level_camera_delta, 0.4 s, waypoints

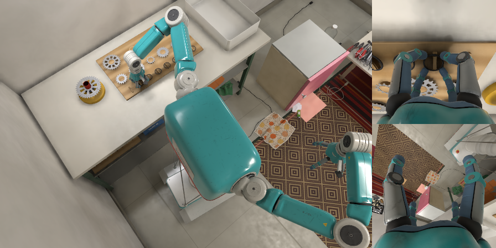R 552 1050 268, 0 100 0, -49 0 87, 126, tips 0 -73 123, 72 0 123, 0 72 123, -72 0 123. L -281 1305 783, 1 100 -1, -12 -1 -99, 38, tips 0 25 123, 27 0 123, 0 -26 123, -25 0 123. Base. Camera 1332, -1 93 37, 100 1 0

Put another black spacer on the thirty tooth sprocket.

R500500500r500500500 L495478499500501500485t500498499i498500499m500503499r502500499 B500500500
